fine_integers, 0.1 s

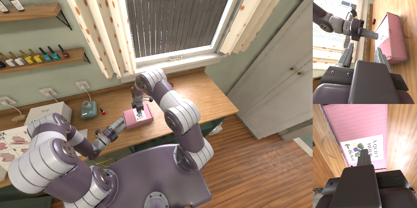R 474 -33 91, -1 7 -100, 100 5 0, 0. L 377 91 160, 59 -80 -8, -9 3 -100, 60. Base. Camera 11 -21 813, 55 -18 -81, -31 -95 0
47367,-3257,9105,-21268,-22377,-732,0,37730,9074,16034,-7003,19405,-18195,5952,0,0,0

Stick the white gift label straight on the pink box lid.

46674,-3358,8324,-21242,-22348,-683,8,37787,9065,16004,-7002,19411,-18181,5952,-12,3,1
